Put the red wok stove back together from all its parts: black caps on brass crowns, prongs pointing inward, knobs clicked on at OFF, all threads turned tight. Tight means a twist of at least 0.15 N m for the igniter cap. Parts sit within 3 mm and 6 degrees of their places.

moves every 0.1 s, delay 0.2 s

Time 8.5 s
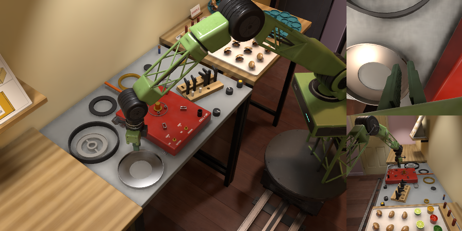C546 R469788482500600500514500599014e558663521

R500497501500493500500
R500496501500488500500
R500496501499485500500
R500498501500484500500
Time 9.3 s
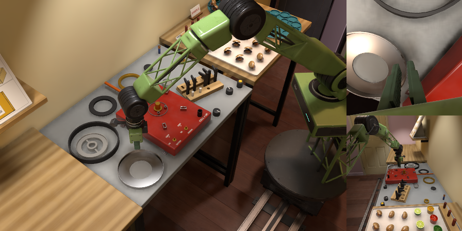C546 R469786482500600500485500599014e559662522

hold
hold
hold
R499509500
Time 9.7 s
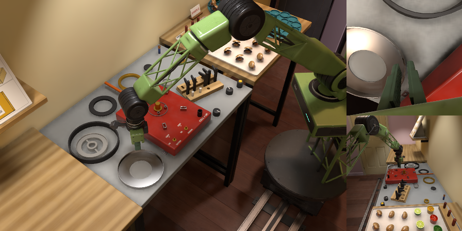C546 R469788483500600500479500598014e558662522

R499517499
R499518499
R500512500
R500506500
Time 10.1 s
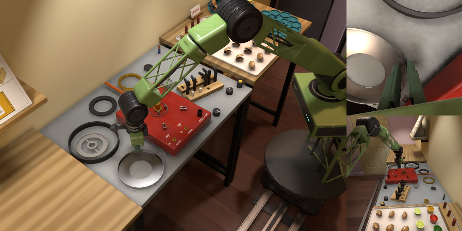C546 R469793482500600500479500598014e557664521

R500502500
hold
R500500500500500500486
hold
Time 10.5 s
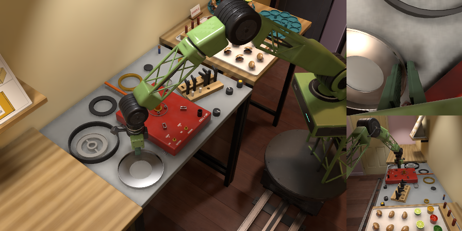C546 R469795482500600500479500598014e556666520

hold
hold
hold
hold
